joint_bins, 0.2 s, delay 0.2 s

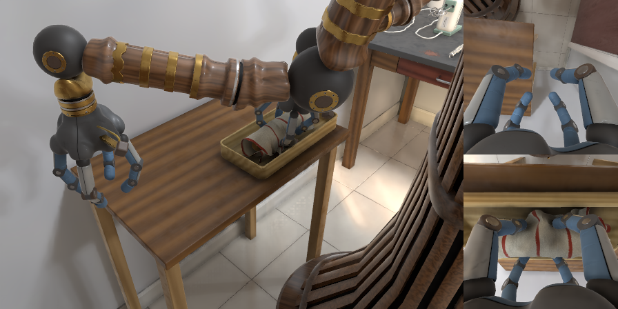R joints -72 -33 21 115 -6 -80 34, 359 -168 50, 27 -13 -96, 91 37 20, 82, tips 0 -51 179, 50 -5 178, -4 51 178, -53 5 178. L joints -45 17 66 98 -16 -105 -89, 592 317 165, 0 0 -100, -42 91 0, 60, tips 0 40 179, 39 0 179, 0 -40 179, -40 0 179. Torso joints 627. Base. Camera 124 756 679, 31 -73 -61, -93 -37 -4

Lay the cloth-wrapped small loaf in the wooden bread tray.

126 133 144 123 159 119 111 87 128 128 128 128 128 128 128 128 128 128 128 128 128 128 128 128 128 128 128 79 128 128 128 128 128 128 128 128 128 128 128 128 128 128 128 128
